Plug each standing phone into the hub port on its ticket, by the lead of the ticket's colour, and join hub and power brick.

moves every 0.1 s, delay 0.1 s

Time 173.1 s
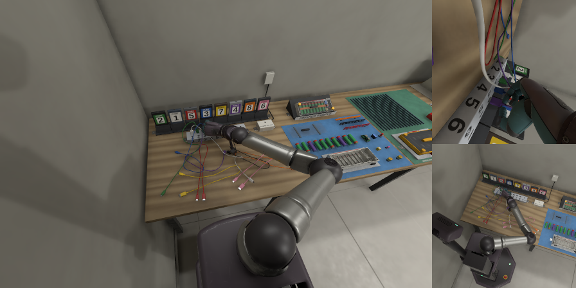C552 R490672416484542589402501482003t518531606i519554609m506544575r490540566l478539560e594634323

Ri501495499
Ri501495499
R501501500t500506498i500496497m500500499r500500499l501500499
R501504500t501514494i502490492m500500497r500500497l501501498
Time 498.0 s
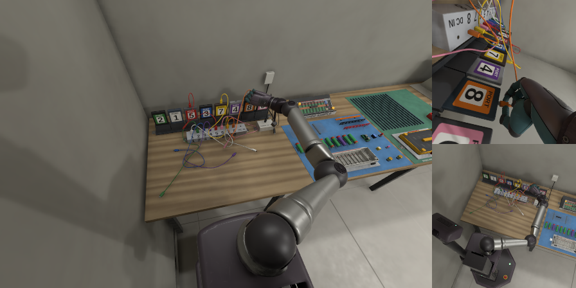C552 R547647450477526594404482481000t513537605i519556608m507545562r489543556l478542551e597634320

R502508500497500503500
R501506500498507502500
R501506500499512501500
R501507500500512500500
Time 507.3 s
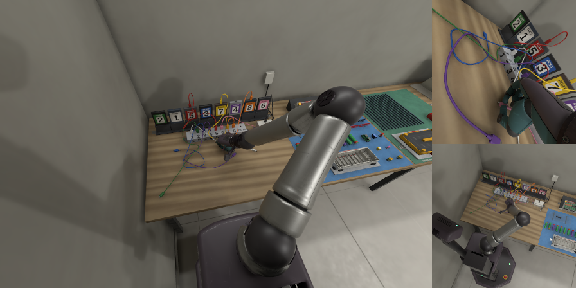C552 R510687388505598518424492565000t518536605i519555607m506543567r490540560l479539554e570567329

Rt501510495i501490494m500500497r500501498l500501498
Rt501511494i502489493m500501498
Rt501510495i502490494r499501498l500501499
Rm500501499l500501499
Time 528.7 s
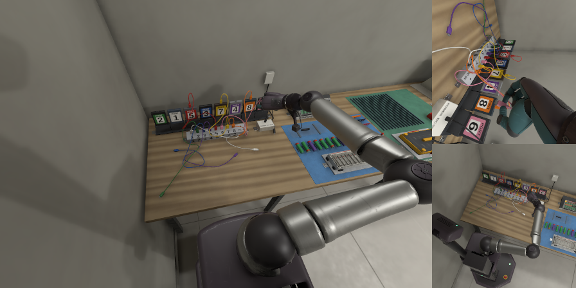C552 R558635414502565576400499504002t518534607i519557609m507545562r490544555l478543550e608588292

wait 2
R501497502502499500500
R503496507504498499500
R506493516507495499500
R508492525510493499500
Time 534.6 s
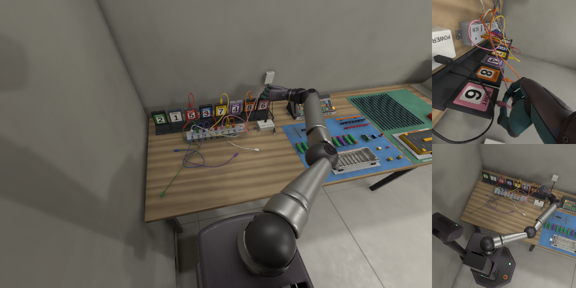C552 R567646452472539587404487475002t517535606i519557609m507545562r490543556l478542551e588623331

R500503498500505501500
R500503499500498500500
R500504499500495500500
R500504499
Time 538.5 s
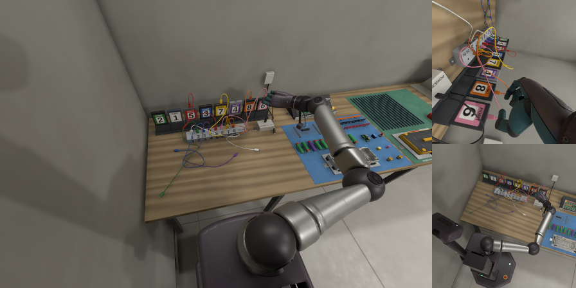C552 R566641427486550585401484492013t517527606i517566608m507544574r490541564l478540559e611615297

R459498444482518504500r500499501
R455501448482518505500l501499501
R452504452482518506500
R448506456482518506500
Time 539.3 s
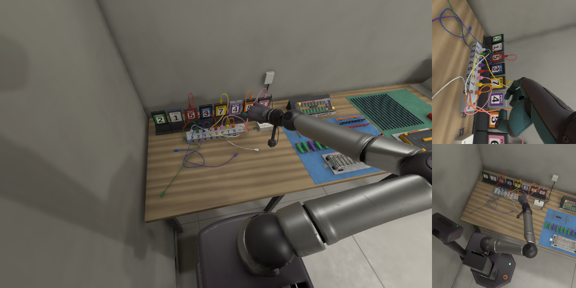C552 R540643399506577563408479535013t517527606i517566608m507544574r490540566l479539560e602571289

R442511471483517509500
R441511473483517510500
R442512475483517510500
R442512477483517511500
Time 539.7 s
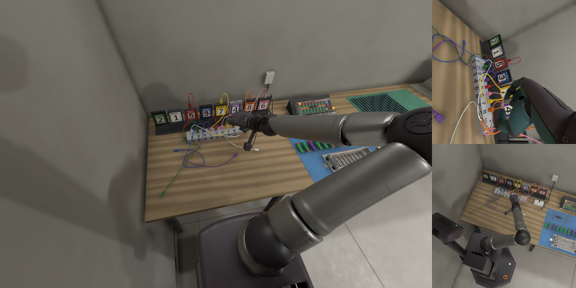C552 R521647390507589546419479554013t517527606i517566608m507544574r490540566l479539560e582552297

R442512479483517511500
R441513481484517512500e441483524
R440514483485517512500
R440516485485517512500
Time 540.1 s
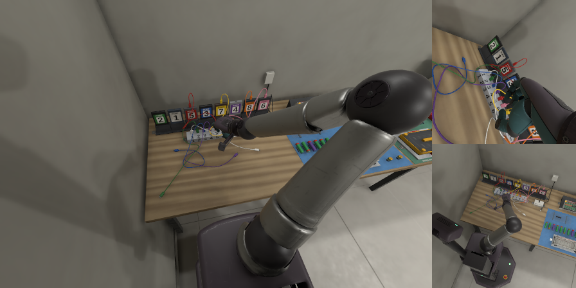C552 R503652383503596528433481572013t517527606i517566608m507544574r490540566l479539560e562542305

R439517487485517512500
R439518490486518512500
R439520493486518512500
R440523497487519512500e457517534
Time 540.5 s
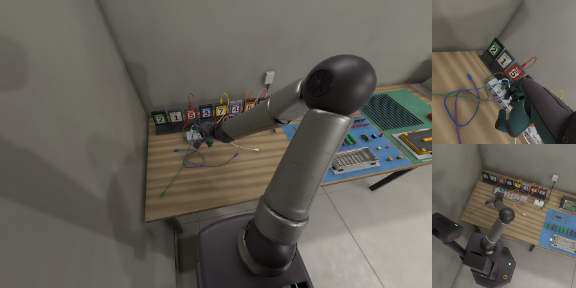C552 R481658378492599511453487587013t517527606i517566608m507544574r490540566l479539560e541542316

R443526502488519513500e464525538
R448529506489519512500e471531541
R455531512490519512500e476536541
R462532516492518511500
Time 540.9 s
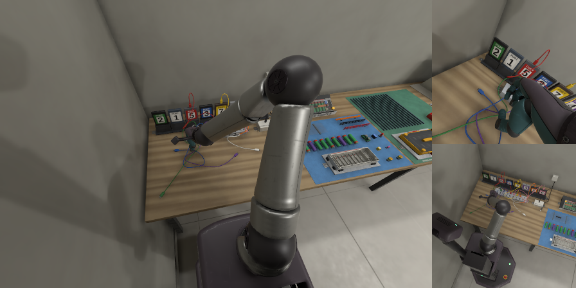C552 R463666379479598501473494596013t517527606i517566608m507544574r490540566l479539560e531550328

R471531519493517510500
R479528519495514509500
R486522515496511507500
R491515511498508505500
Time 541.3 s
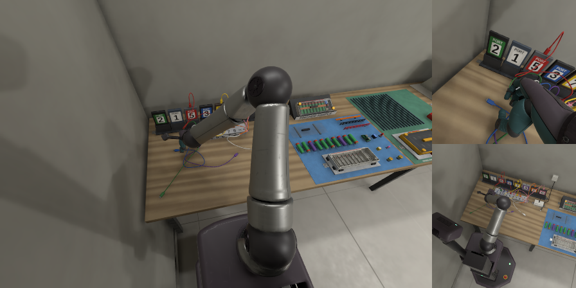C552 R454675384470595498489499599013t517527606i517566608m507544574r490540566l479539560e528559336

R495508506
hold
R500501501
hold
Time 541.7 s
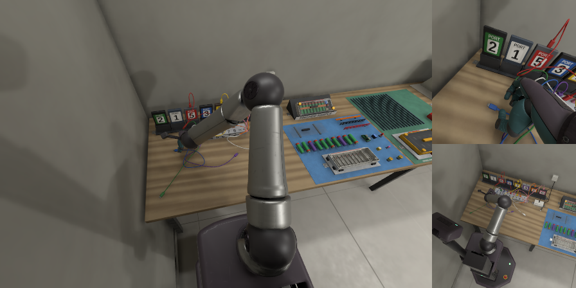C552 R451679387466594498496500600013t517527606i517566608m507544574r490540566l479539560e527564340

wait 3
R501499499
R502499499
hold
hold
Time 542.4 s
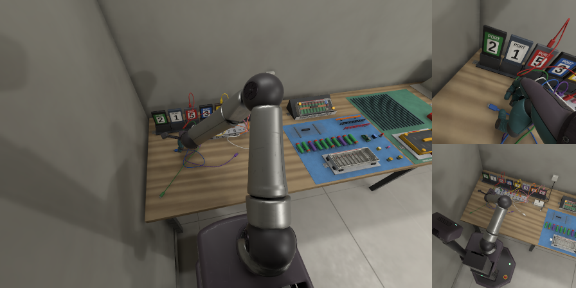C552 R452679387466594498496500600013t517527606i517566608m507544574r490540566l479539560e527564340

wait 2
R498503499500501500500
R495509499500502500500
R491516499500503500500
R488521499500504500500
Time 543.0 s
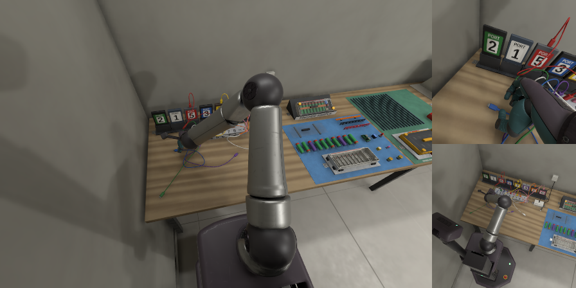C552 R451680387466594498497500600013t517527606i517566608m507544574r490540566l479539560e527565341

R490523499
R493521499500503500500
R497516499
R499511499
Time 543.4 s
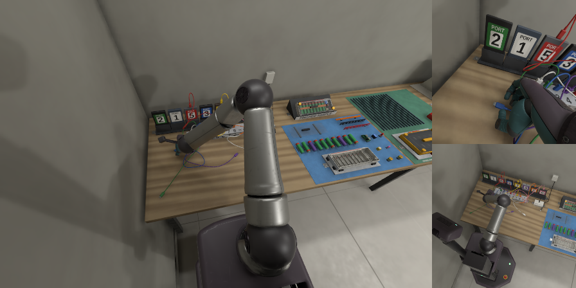C552 R448687387466594500500501600013t517527606i517566608m507544574r490540566l479539560e523573345

R500506499
hold
hold
hold
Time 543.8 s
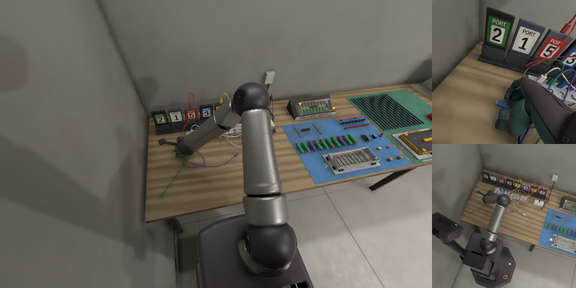C552 R447689387466594500501501600013t517527606i517566608m507544574r490540566l479539560e522574346

hold
Rt500505500i500495500
R501501499
Ri501495500
R501502499i501495500
Rt500502500i501495500
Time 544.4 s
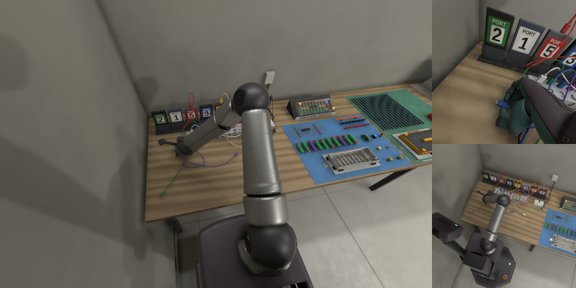C552 R447690387466594500501500600006t518531606i518562608m507544574r490540566l479539560e522574346

Rt500502500i500495500
Rt500503500i500495500
R501502499t500504498i500496498l500500499
Rt501513494i502488493m500500498r500500498l500500498
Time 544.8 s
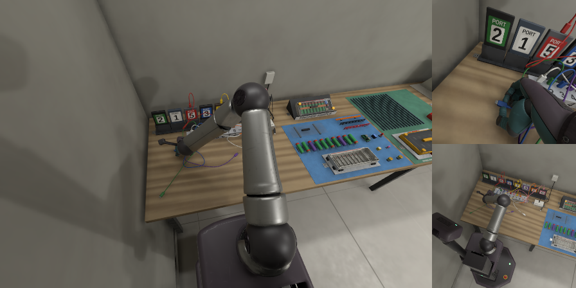C552 R447690387466594500501500600002t518533606i518557608m507544574r490540566l479539560e522574346

Rt502521488i504481487m500500497r500500497l500500497
Rt502522487i503479486m500500497r500500497l501500497
Ri502479485m500500497r500500497
Rt503522486m500500497r500500497l501501497
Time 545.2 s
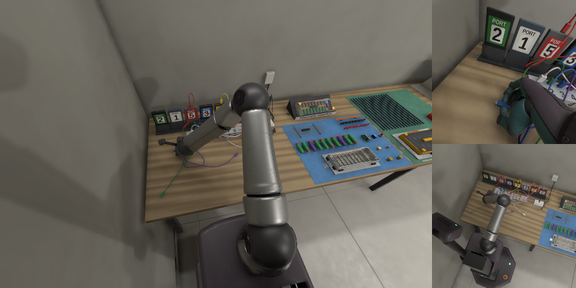C552 R447690387466594500501500600001t517534606i520557608m507544570r490540563l479539557e522574346

Rt503523486i504478484m500500497r500500497
Rm500500497r500500497l500500498
Rm500500497r500501497l500500498
hold
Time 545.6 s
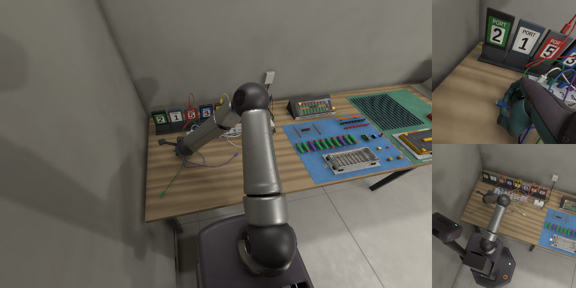C552 R447689387466594500501500600001t517534606i519557608m507544567r491540560l479540554e522574346

Rm500500497l500501498
Rm500501498r499501499
hold
hold
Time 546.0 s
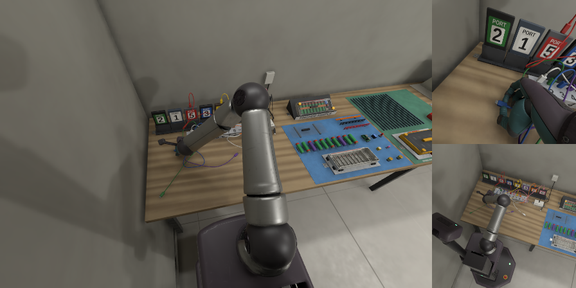C552 R447689387466594500501500600002t517534606i519557608m507545563r490541557l479540552e522574346

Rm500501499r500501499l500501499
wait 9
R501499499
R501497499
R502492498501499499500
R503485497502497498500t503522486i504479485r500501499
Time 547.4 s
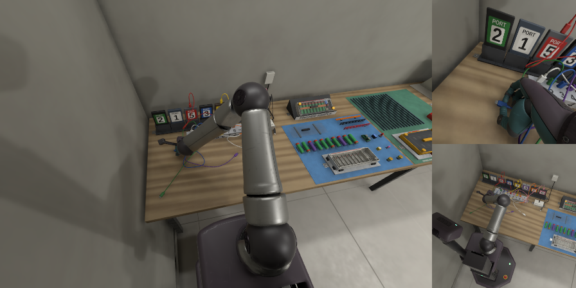C552 R447689387466594500501501600002t517534607i519557609m507545562r490542556l478541551e522574346

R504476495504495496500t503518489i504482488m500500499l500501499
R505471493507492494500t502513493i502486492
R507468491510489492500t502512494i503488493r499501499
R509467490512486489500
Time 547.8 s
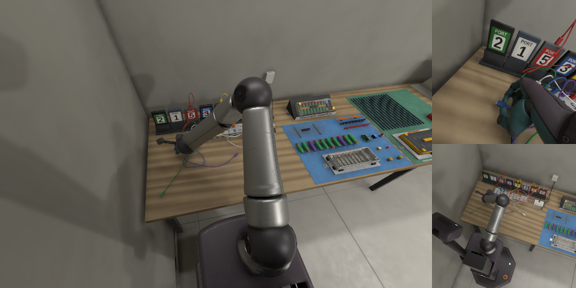C552 R448683386470595503495496600002t517534607i519556609m507545562r490543555l478542550e522568342

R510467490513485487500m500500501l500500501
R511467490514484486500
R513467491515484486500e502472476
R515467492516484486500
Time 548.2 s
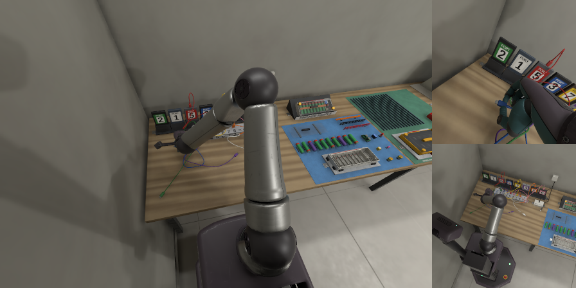C552 R451673383482598512478484596002t517534607i518556609m507545562r489543555l478542550e521558335

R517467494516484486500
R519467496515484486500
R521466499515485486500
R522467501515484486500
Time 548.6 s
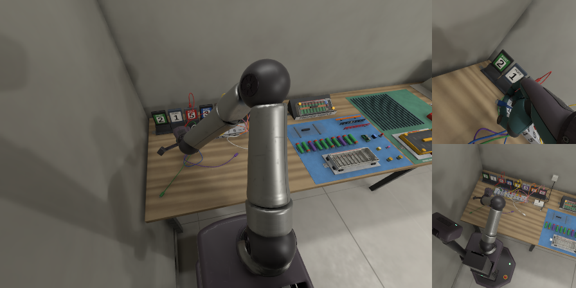C552 R457662382494596527458473587002t517534607i518556609m507545562r489543555l478542550e522550327

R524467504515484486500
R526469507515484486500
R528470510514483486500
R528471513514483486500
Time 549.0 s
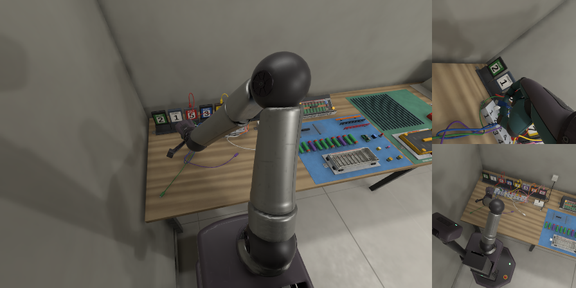C552 R464652384503591542440468573002t517534607i518556609m507545562r489543555l478542550e526542318

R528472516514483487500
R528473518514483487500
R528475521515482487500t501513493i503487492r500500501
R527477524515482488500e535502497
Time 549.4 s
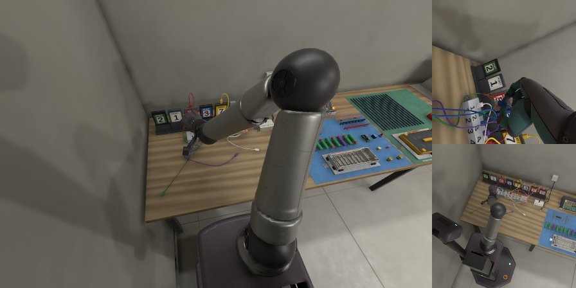C552 R473643390507583555423469556002t517534607i518556609m507545562r489543555l478542551e532538312

R525479527516482488500t501515492i503485490e538507503
R523481529516483489500t502517490i504483489
R520483531516483489500t503519488i504482487
R518485532517483489500t503521487i504481486
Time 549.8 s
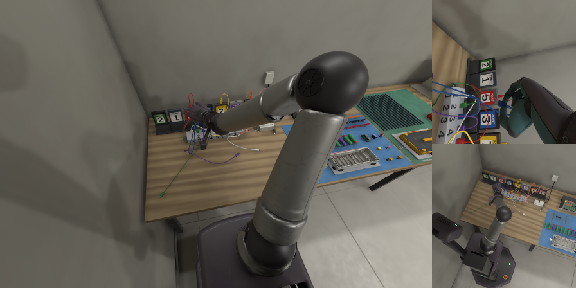C552 R481636400505570571409473532001t516534606i519555608m507545562r490543556l478542551e546540312

R515489533518483490500t504523485i505479484
R513492533518484490500
R510496534518484490500
R507499534518484490500
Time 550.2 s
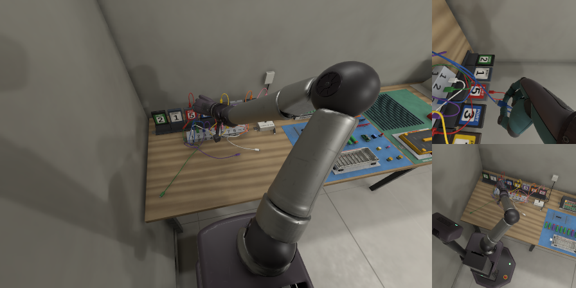C552 R485633410499558582403479514001t516535606i519555608m507545562r490543556l478542551e554546316

R505503533518483491500
R503506533518483492500
R502510532517484493500
R501513532515486493500
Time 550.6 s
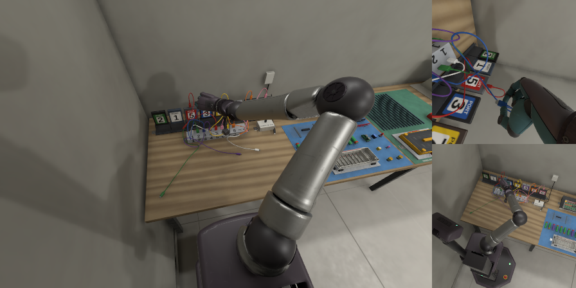C552 R486633421489542590401489493001t516535606i519555608m507545562r490543556l478542551e566557324

R501517530512490495500
R500519528508493496500t504522486i504481487e502534523
R499520525505496498500t503518489i503484490m500500499r500500499l500500499
R499519522t502513493i502488494r500501498
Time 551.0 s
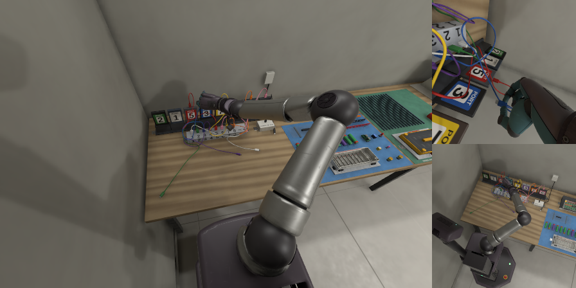C552 R486638431481532593402496481001t516535606i519555608m507545562r490543556l478542551e570571331

R499516516t502512494i502490495r500501499
R500511511i501489494l501500500
R500506506m500500501r500500501
hold
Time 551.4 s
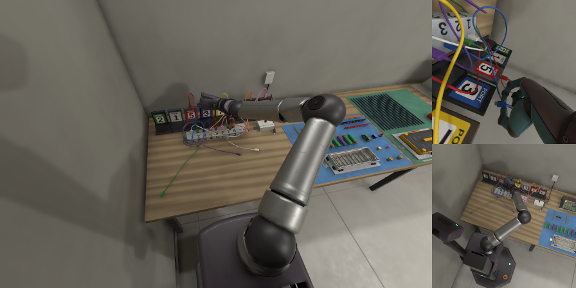C552 R485643436480530593402497480001t515534607i523555609m507545562r490544555l478542550e569577336

hold
Rt504512493i497490494
hold
hold
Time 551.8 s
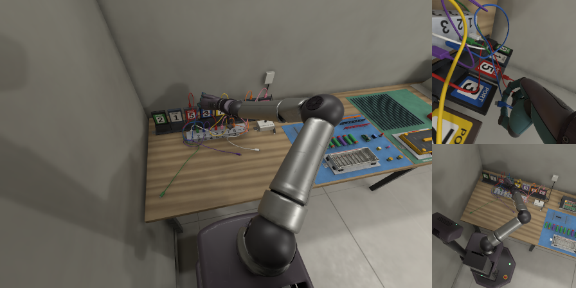C552 R485643437480530593402497480001t516534607i520555609m507545562r490544556l478542550e569577337

hold
hold
R499499499
hold
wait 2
